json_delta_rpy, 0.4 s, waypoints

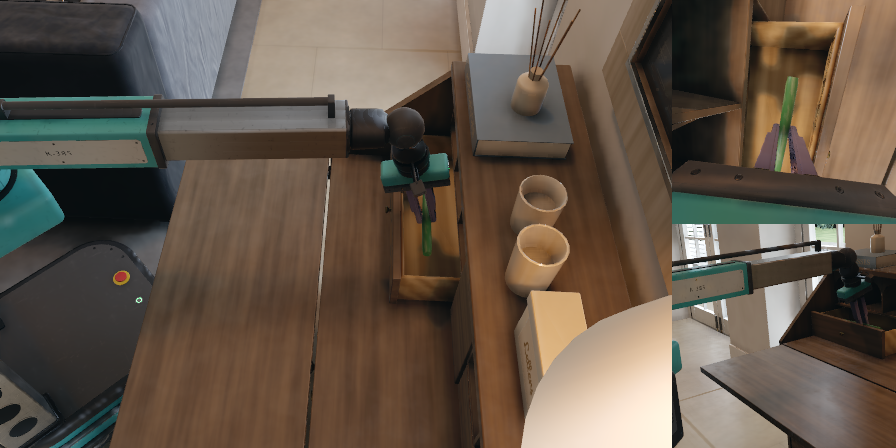R 728 -603 82, 18 -18 -97, -68 69 -26, 18. Camera 77 -1053 1125, 38 44 -81, 75 -66 -1

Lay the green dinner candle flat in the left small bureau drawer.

{"arm": {"position": {"x": 8.2, "y": -8.3, "z": -39.5}, "rotation": {"roll": -0.6, "pitch": -0.1, "yaw": 0.0}, "grip": 0.06}}
